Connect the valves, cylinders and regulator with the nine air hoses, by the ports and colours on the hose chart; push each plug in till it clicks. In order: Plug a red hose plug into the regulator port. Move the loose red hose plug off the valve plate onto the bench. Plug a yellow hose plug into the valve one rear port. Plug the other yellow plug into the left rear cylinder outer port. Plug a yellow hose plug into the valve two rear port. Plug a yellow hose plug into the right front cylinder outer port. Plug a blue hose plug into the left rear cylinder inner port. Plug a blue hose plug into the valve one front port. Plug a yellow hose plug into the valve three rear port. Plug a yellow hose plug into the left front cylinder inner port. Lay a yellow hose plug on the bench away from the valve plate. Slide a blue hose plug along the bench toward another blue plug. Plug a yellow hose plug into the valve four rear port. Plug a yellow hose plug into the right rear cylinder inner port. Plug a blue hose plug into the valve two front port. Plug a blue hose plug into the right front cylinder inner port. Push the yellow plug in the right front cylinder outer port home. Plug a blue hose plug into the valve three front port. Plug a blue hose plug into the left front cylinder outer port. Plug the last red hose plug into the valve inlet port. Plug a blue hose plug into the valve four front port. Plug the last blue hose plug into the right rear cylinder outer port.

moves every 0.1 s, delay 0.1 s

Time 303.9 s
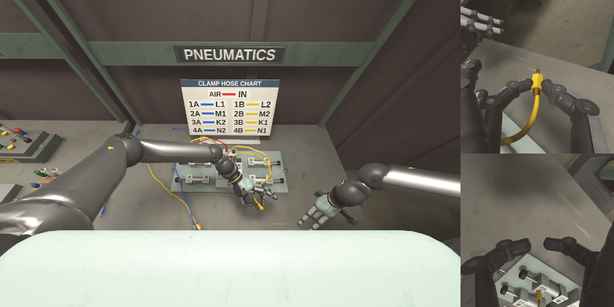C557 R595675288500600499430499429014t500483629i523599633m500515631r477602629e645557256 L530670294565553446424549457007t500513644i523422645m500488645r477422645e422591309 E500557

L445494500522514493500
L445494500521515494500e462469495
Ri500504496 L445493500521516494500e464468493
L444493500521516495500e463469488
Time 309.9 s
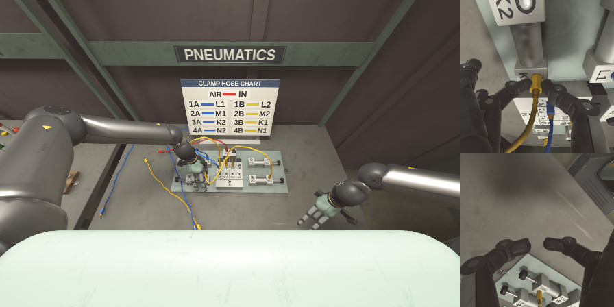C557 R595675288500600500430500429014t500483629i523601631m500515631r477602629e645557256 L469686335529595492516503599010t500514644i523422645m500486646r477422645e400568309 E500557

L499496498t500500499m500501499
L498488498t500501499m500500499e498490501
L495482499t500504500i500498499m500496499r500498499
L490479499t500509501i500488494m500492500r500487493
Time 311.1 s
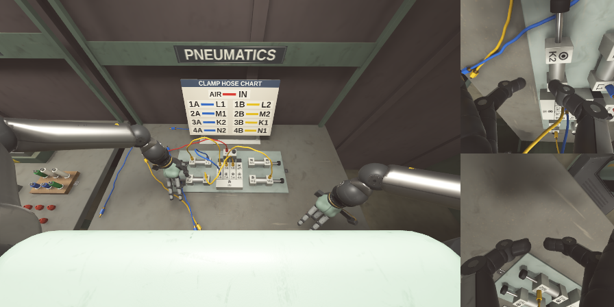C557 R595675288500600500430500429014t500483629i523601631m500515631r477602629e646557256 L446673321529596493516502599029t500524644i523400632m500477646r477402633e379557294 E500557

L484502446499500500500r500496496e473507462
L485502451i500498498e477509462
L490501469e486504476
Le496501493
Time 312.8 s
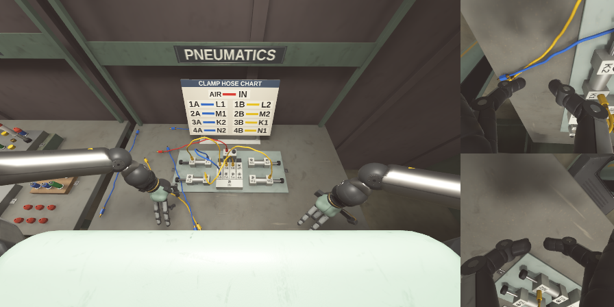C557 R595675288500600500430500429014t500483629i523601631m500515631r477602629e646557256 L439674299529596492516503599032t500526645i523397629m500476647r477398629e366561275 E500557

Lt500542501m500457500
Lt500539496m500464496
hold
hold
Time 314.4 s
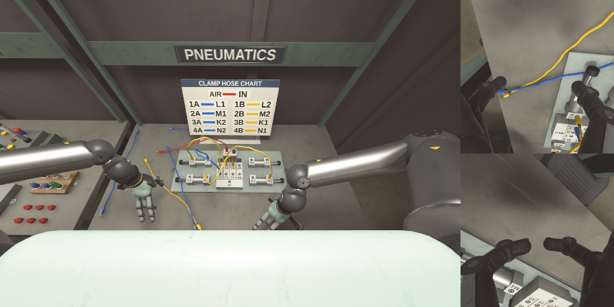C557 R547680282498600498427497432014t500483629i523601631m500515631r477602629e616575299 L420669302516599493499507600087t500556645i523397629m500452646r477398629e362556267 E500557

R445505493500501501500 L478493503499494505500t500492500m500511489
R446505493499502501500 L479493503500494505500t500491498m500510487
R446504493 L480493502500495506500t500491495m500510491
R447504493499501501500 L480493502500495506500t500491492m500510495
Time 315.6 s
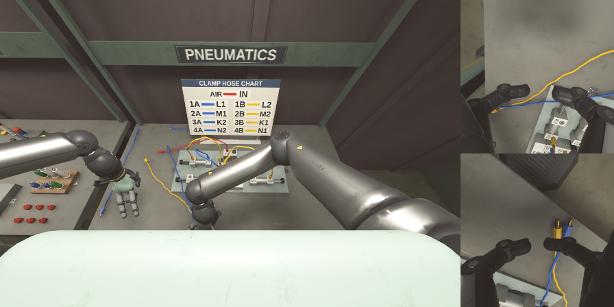C557 R475687274496600495423494436014t500483629i523601631m500515631r477602629e542590311 L401663304502600493482507598025t500526629i523397629m500484630r477398629e361554261 E500557

R470502495500501501500 Lt500495500
R491500498 Lt500495500
Lt500495500
Lt500499499m500502499
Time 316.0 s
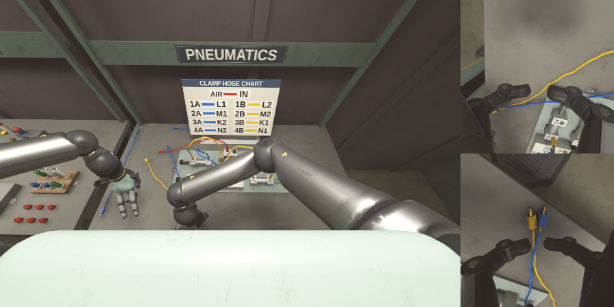C557 R464688272495600495422493437014t500483629i523601631m500515631r477602629e530592306 L402663304502600493482507598018t500521629i523397629m500484630r477398629e362554261 E500557

Lt500496497i500504504m500509496r500503503
Lt500498500i500501500m500500501r500499500
Lt500497499i500502501m500503499r500502502
R502500499 L501499499t500500501i500498498m500495502r500499499
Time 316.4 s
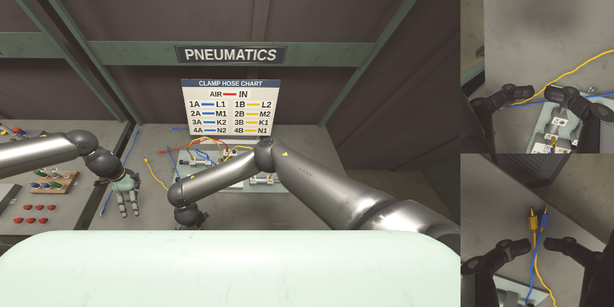C557 R464688272495600495423493437014t500483629i523601631m500515631r477602629e530592306 L401663304502600493482507598011t500517628i523400631m500488629r477397629e361554261 E500557

Lt500500501
R502499499
Lr500497497
hold
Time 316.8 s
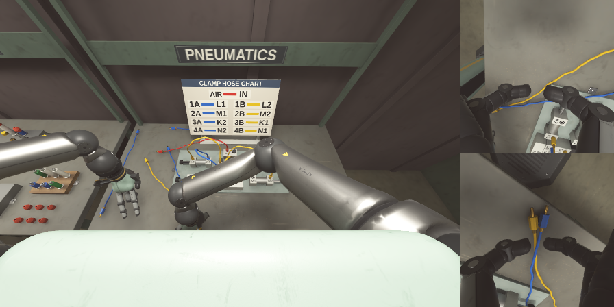C557 R464688272495600495423493437014t500483629i523601631m500515631r477602629e531592306 L401663304502600493482507598015t500517629i523397629m500485630r477400631e361554261 E500557

R505510495499495500500 Lr500497497
R512529488499487501500
R514535487499486502500e510521491
R509525491499491501500e509519491
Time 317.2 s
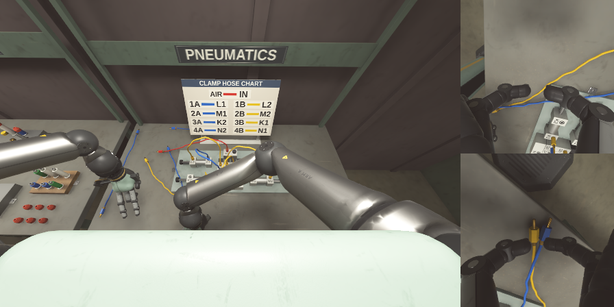C557 R468696269495600494431492428014t500483629i523601631m500515631r477602629e532594305 L402663304502600493482507598015t500517629i523397629m500484631r477400631e361554261 E500557

R505516496500496500500
R501514499e502510493
R500511499e503510493
hold
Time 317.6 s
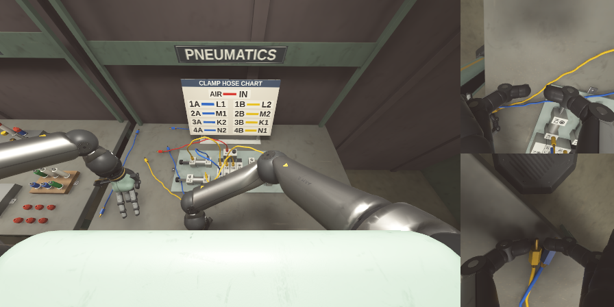C557 R469704268495600493435491424014t500483629i523601631m500515631r477602629e534601302 L401663304502600493482507598015t500517629i523397629m500484631r477400631e361554261 E500557

R501500499500500501500
hold
hold
hold
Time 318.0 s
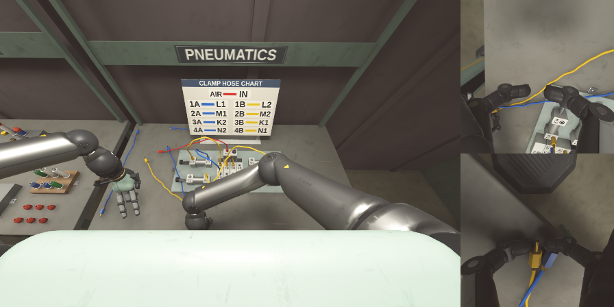C557 R469704268494600493435491425014t500483629i523601631m500515631r477602629e535602301 L401663304502600493482507598015t500517629i523397629m500484631r477400631e361554261 E500557

Rt500502500i500502498m500498500
Rt500505500m500495500
Rm500495500
Rt500505500m500495500
Rt500504500m500495500
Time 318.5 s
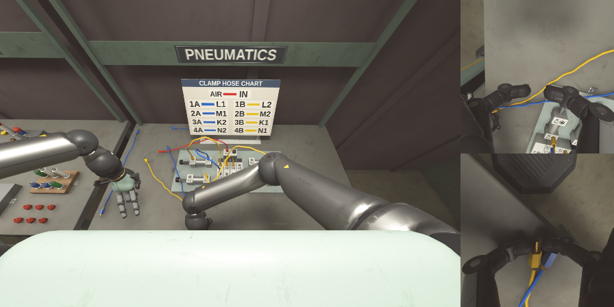C557 R469704268494600493435491425007t500486629i523600631m500512631r477602629e535602301 L401663304502600493482507598015t500517629i523397629m500484631r477400631e361554261 E500557

Rt500504500m500495500
Rt500499499m500499499
Rt500507494i500501499m500488491r500498501
R501500499t500514489i500498502m500478482r500495504
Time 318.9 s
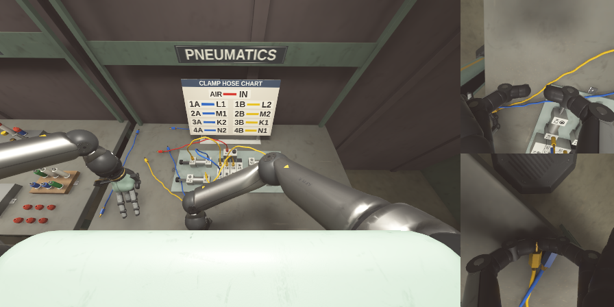C557 R469704268494600493435491425001t500489630i523600631m500508631r477602629e535602301 L401663304502600493482507598015t500517629i523397629m500484631r477400631e361554261 E500557

Rt500517487i500495504m500474479r500494505
R502498499i500493505r500494505
R502492499t500517488i500493505m500473478r500494505
R504487499500499500500t500518487i500493505r500493505
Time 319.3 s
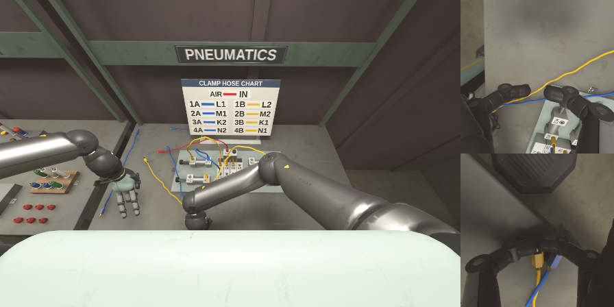C557 R469704268494600493435491425000t500490628i523595636m500507630r477597634e535602301 L401663304502600493482507598015t500517629i523397629m500484631r477400631e361554261 E500557

R513487499499496500500i500493504m500473477r500493505
R523489498498494501500
R534492498498491502500i500496502m500473476r500495503
R541494498497489502500i500494503
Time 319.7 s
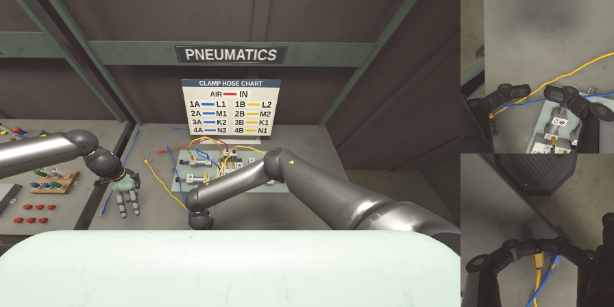C557 R474699268494599491439489421000t500491628i523586641m500507630r477589640e541600305 L402663304502600493482507598015t500517629i523397629m500484631r477400631e361554261 E500557

R543496498497489502500
R542497499498490501500i500495503r500497502e535490511
R541498499499491501500i500496502r500497502e533489509 Le501497503
R542499500499492500500e535490506
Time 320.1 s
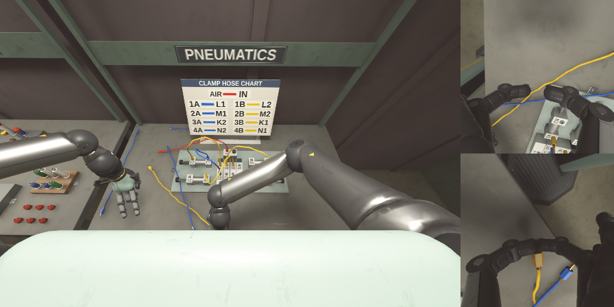C557 R491697267493599487453485413000t500491628i523581644m500507630r477585642e556596310 L401663304502600493482507598015t500517629i523397629m500484631r477400631e361554261 E500557

R542499501500493500500i500499500r500500499e535490504
R542500501500493500500i500499500r500501499e535489503
R542500501500493500500r500500499
R542500500500493500500r500496502
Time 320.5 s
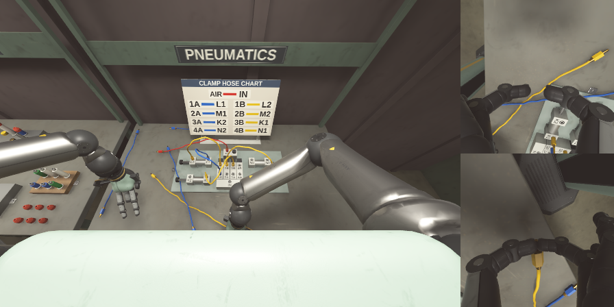C557 R510697268495599485463484408000t500491628i523578645m500507630r477583643e572592312 L401663304502600493482507598015t500517629i523397629m500484631r477400631e361553261 E500557

R543499500500493500500
R542499501500493500500t500517487r500495502e545495488
R542500501500493500500e548499481
R543500501500493500500e548497478 L501499499
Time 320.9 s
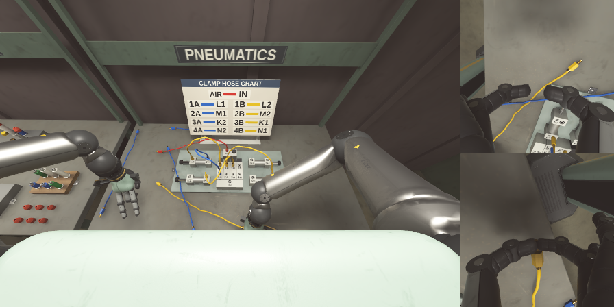C557 R527697269496599485473484405000t500491628i523578645m500507630r477579645e589589309 L401663304502600493482507598015t500517629i523397629m500484631r477400631e361553261 E500557

R542500501500494500500e543491480
R538500501500494500500e538491480
R522500500
hold
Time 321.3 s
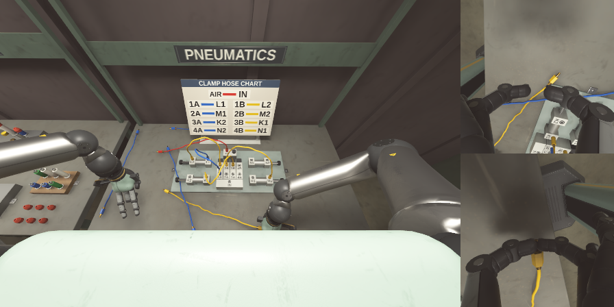C557 R545697270498599484482484403000t500491628i523578645m500507630r477577645e608586301 L401663304502600493482507598015t500517629i523397629m500484631r477400631e360553261 E500557

hold
R500499500
hold
hold
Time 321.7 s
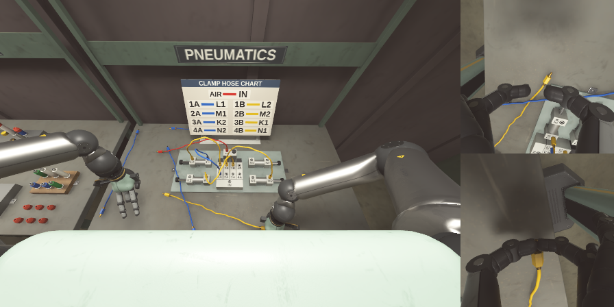C557 R547697270498599484483484403000t500491628i523578645m500507630r477577645e610586299 L401663304502600493482507598015t500517629i523397629m500484631r477400631e361553261 E500557

hold
R501500500
hold
hold
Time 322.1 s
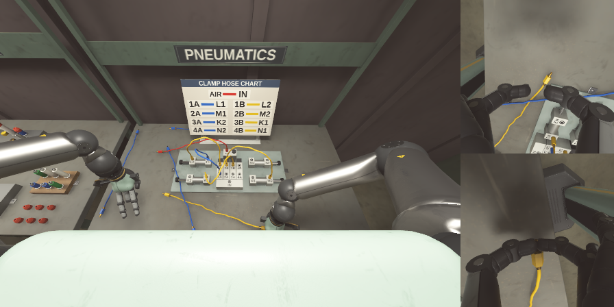C557 R547697270498599484483484403000t500491628i523578645m500507630r477577645e610585300 L401663304502600493482507598015t500517629i523397629m500484631r477400631e360553261 E500557

R503499499
R516499500500499500500
R530499501500498500500e528491480
R537500501500497501500e536490471
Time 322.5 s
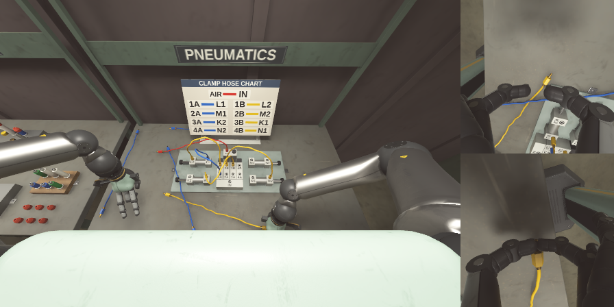C557 R550697270498599484484484403000t500491628i523578645m500507630r477577645e613584298 L401663304502600493482507598015t500517629i523397629m500484631r477400631e361553261 E500557

R540500501500497501500
R540500501500497500500
R538500502501497500500e526486472
R538500503501497500500e526488468
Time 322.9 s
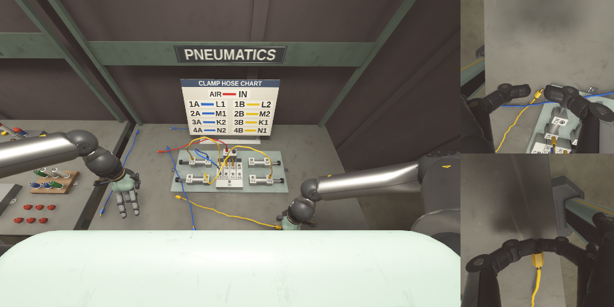C557 R566697272499599484488484402000t500491628i523578645m500507630r477577645e626579287 L401663304502600493482507598015t500517629i523397629m500484631r477400631e360553261 E500557

R540499502500497500500
R539499503500497500500
R539500504500497500500
R538500504500496500500
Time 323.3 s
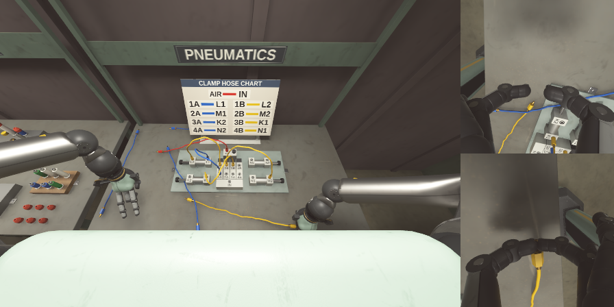C557 R583697273499599484493484402000t500490628i523578645m500507630r477577645e636573274 L401663304502600493483507598015t500517629i523397629m500484631r477400631e360553262 E500557

R539499505500495500500
R537499506500496500500
R538500506501496500500
R538500506501496500500
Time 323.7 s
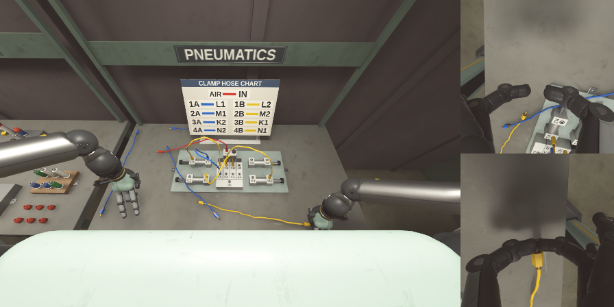C557 R599697276500599484499484401000t500490628i523578645m500507630r477577645e641567266 L401663305502600493482507598015t500517629i523397629m500484631r477400631e360553262 E500557

R538500506500496500500
R539501506500497500500
R538502506500497499500
R537502506
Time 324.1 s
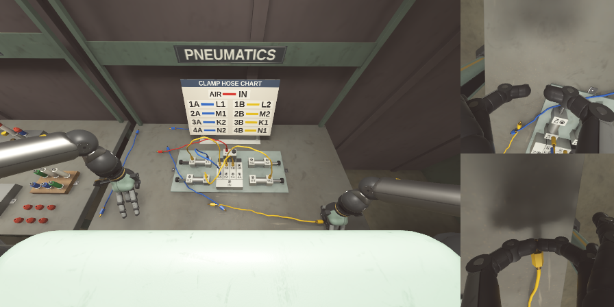C557 R616697279501599484504484401000t500490628i523578645m500507630r477577645e644564259 L401663305502600493482507598015t500517629i523397629m500484631r477400631e360553262 E500557

R537502507500498500500
R537504507500498500500
R534506506501498500500
R523509503
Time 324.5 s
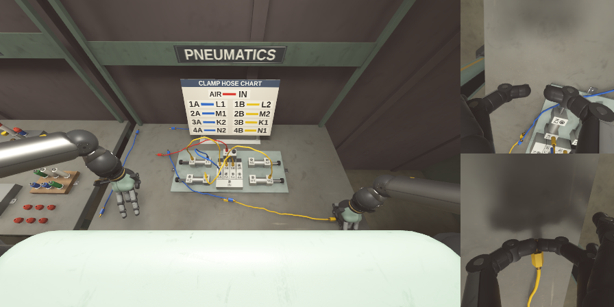C557 R632699283502599484508484402000t500490628i523578645m500507630r477577645e644563258 L401663305502600493482507598015t500517629i523397629m500484631r477400631e360553262 E500557

R511511501
R503507500
hold
hold
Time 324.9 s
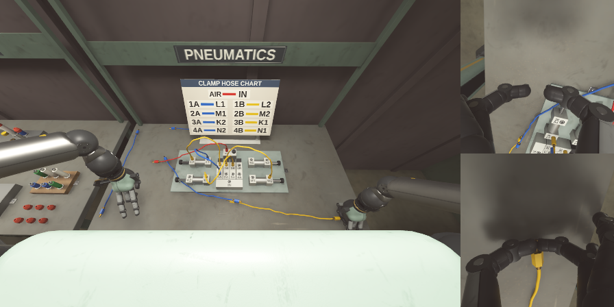C557 R639703284502599485509484402000t500490628i523578645m500507630r477577645e643565260 L401663305502600493482507598015t500517629i523397629m500484631r477400631e360553262 E500557

R500499499
hold
L506500490500501500500
L517501473501504500500
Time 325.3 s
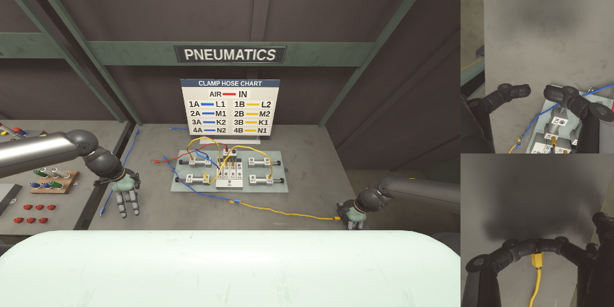C557 R639703284502599485509485402000t500490628i523578645m500507630r477577645e644565260 L401663305502600493482507598015t500517629i523397629m500484631r477400631e360553262 E500557

L530503466501507500500
L541505474501508500500
L547508488501507500500
L551511498501507499500
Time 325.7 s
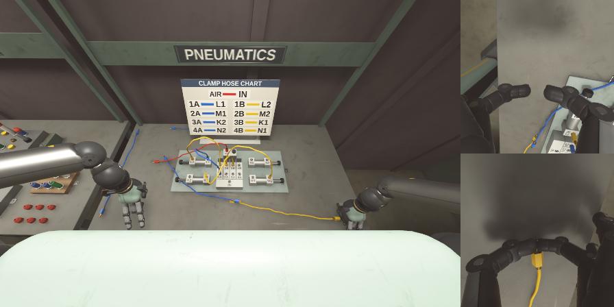C557 R639703284502599485509485402000t500490628i523578645m500507630r477577645e644565260 L413665294501600494491506599015t500517629i523397629m500484631r477400631e361555264 E500557

Rm500473475 L551511503501507499500e529512553
L550510502501507500500e535511555
L550510501502506500500e540514551
L550510501501506499500e543516545
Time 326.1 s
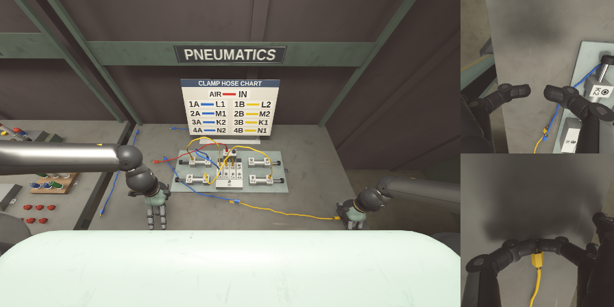C557 R639703284502599484509484402000t500490628i523578645m500507630r477577645e643565259 L435669294500600495501505600015t500517629i523397629m500484631r477400631e373560286 E500557

L550510502501507499500e546516541
L550511502501507499500
L550510502501507499500
L549510502501507500500
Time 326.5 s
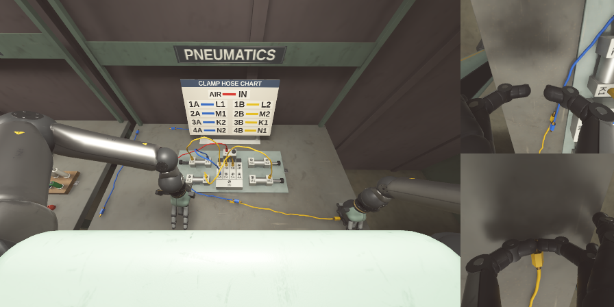C557 R639703284502599485509485402000t500490628i523578645m500507630r477577645e643565260 L457675295501600496511503599015t500517629i523397629m500484631r477400631e393567304 E500557

L550510502502506500500
L550511502502506500500e554514518
L550511502501507499500e554512513
L549510502501507499500e552511509
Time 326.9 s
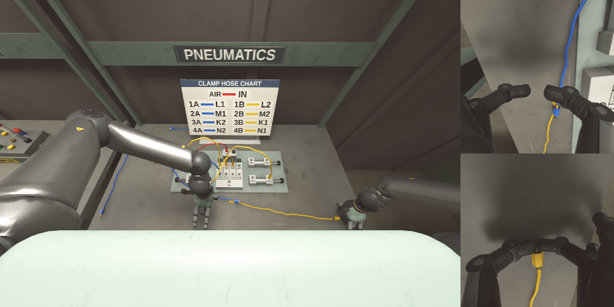C557 R638703284502599485509484402000t500490628i523578645m500507630r477577645e643565259 L479679296500600498521502598015t500517629i523397629m500484631r477400631e416575314 E500557

L549510501501507500500
L550510501501507500500
R499499499 L550510502501506500500
L550510502502506499500
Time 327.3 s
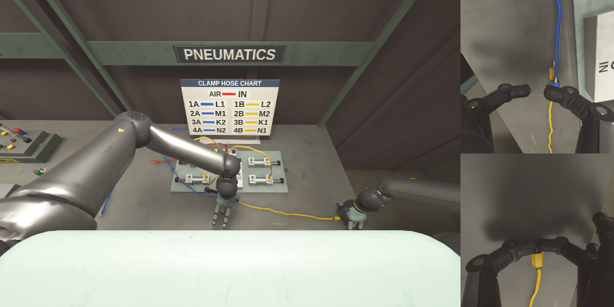C557 R638703284502599485509485402000t500490628i523578645m500507630r477577645e643565259 L501684298500600499531501595015t500517629i523397629m500484631r477400631e438579317 E500557

L539507501501505499500
L518503500
L502500500
hold
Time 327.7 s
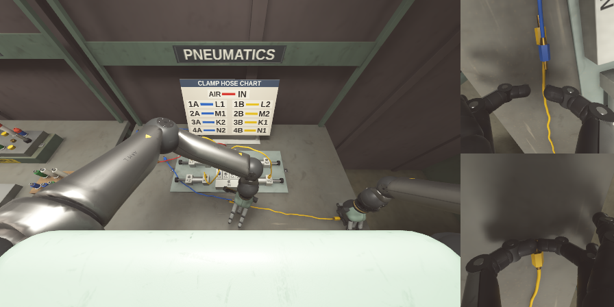C557 R638703284502599485509485402000t500490628i523578645m500507630r477577645e642565259 L517687299500600499537501593015t500517629i523397629m500484631r477400631e453582315 E500557

hold
hold
hold
L499499500
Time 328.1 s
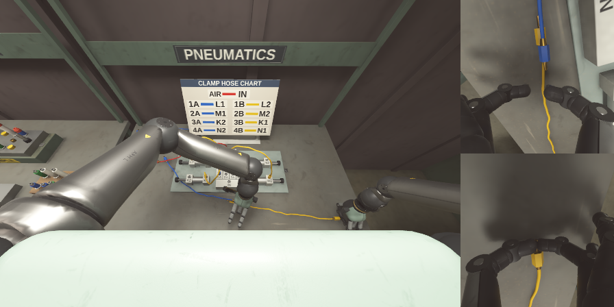C557 R638703284502599485509485402000t500490628i523578645m500507630r477577645e643565259 L517687299500600500537500593015t500517629i523397629m500484631r477400631e454582315 E500557

hold
hold
hold
L496515505
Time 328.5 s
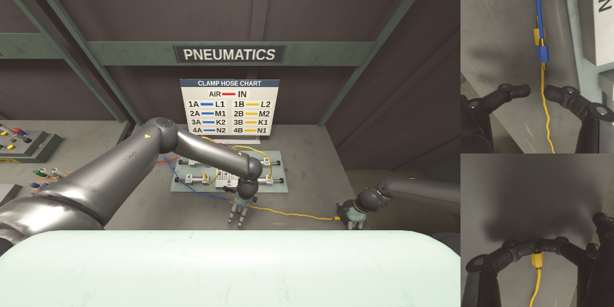C557 R638703284502599485509484402000t500490628i523578645m500507630r477577645e643565259 L517687299500600500537500593015t500517629i523397629m500484631r477400631e453582315 E500557

L493529511
L494526509
L497516504
L498512500
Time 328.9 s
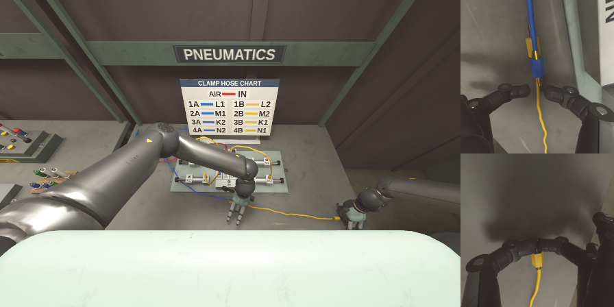C557 R638703284502599485509484402000t500490628i523578645m500507630r477577645e643565259 L515696303500600500537500593015t500517629i523397629m500484631r477400631e453586314 E500557

L499511498
L499507499
hold
hold
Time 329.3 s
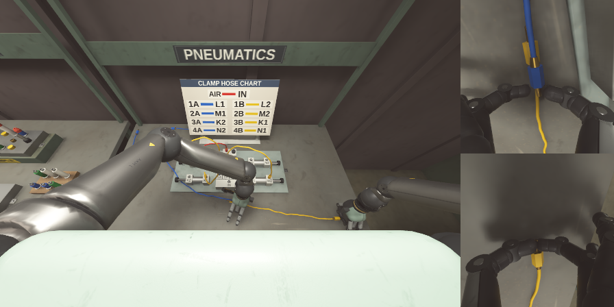C557 R638703284502599485509485402000t500490628i523578645m500507630r477577645e643565259 L515701303500600500537500593015t500517629i523397629m500484631r477400631e453589312 E500557

hold
Lt500496500m500503500r500497498
Lt500495500m500505500
Lt500495500m500505500
Lt500496500m500505500
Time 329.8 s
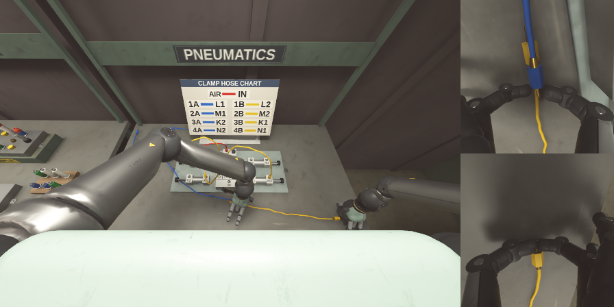C557 R638703284502599485509484402000t500490628i523578645m500507630r477577645e643565259 L515701303500600500537500593011t500515629i523397629m500486631r477399630e453589312 E500557

Lt500496500m500505500
Lm500505500
Lt500498498i500501501m500505497r500501501
Lt500491493i500504504m500516488r500505504
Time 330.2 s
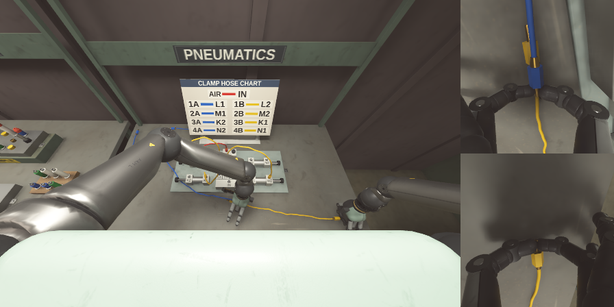C557 R638703284502599485509484402000t500490628i523578645m500507630r477577645e643565259 L515701303500600500537500593003t500511630i523397629m500491632r477397629e453589312 E500557

Lt500484487i500506505m500525478r500506505
Lt500483486i500506505m500526477r500506505
L499496499t500483488i500506505m500526480r500506505
L499489498i500506505r500506505
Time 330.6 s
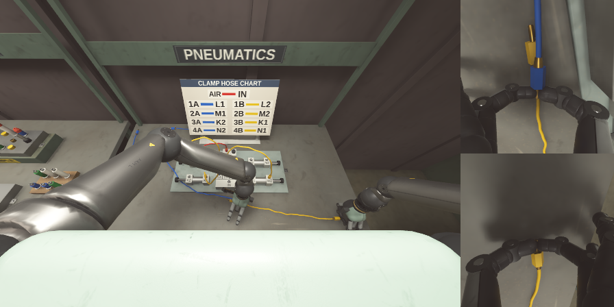C557 R638703284502599485509484402000t500490628i523578645m500507630r477577645e643565259 L515701303500600500537500593000t500510627i523403634m500493628r477403633e453589312 E500557

L497486492500502501500t500485491i500507505m500522482r500507505
L493488483498505502500t500484490m500524481r500507504
Rt500517488m500472474 L489493474497509502500r500505503e500496502
L490497479498507501500t500484489i500504503m500525480r500506503e500497501
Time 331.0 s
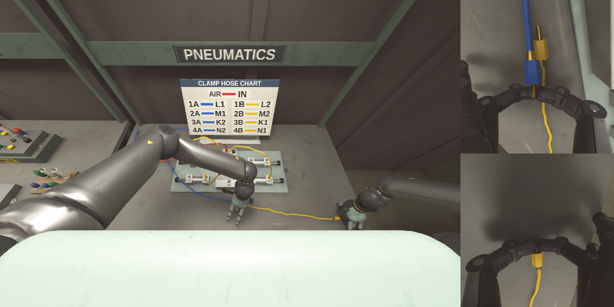C557 R638703284502599485509484402000t500490628i523578645m500507630r477577645e643565259 L514696299499600499540502592000t500506626i523410639m500497628r477411640e452587313 E500557

Lt500484488i500505503m500526479r500507504
Li500504502m500526478r500506503
Lt500485488i500501500m500525479r500506503
Lt500488491i500506503m500520484r500507503
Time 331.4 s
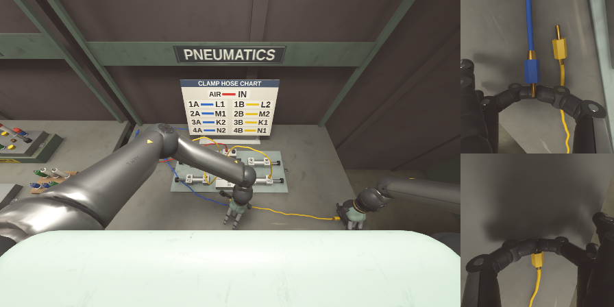C557 R638703284502599485509485402000t500490629i523578645m500507630r477577645e643565260 L512696294498600497546503589000t500507627i523415642m500496629r477418643e452586314 E500557

L499500497t500492494i500507504m500515489r500507503
L496503492499498500500t500496497m500509494r500507503
L494506488498496500500t500500499i500507503m500503498r500507503
L493507486498495501500t500503500i500503501m500498500r500504501
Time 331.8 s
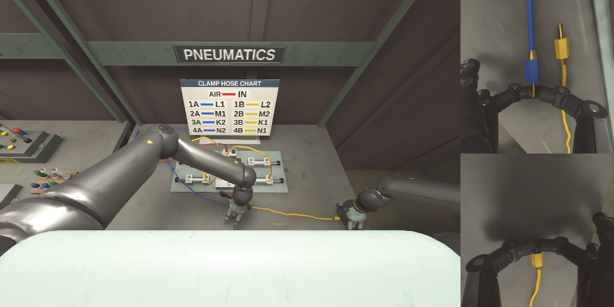C557 R638703284502599485509484402000t500490629i523578645m500507630r477577645e643565259 L511697293498600496545504589000t500508627i523421645m500496629r477425647e452587313 E500557

L493507487498495501500t500503500i500497498m500498500r500495497
L494508488498496501500i500492496r500488494
L495509490498497501500t500497498i500489494m500506496r500484493
L497510494499498500500t500488492m500517487
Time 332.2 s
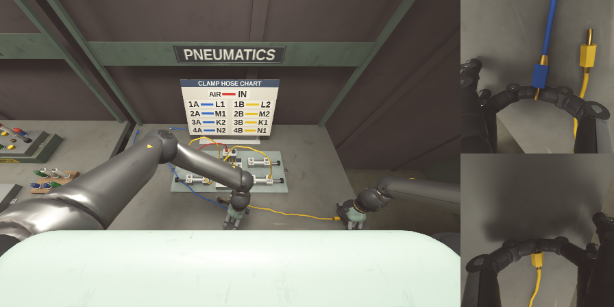C557 R638703284502599485509484402000t500490629i523578645m500507630r477577645e643565259 L509700288497600493538508592000t500511628i523421645m500494629r477424645e450591312 E500557

L499510497t500482487i500498498m500525478r500496498
Lt500484489i500503501m500523480r500503502
L499501500t500484489i500506503r500505502
L499500500m500524480r500506503
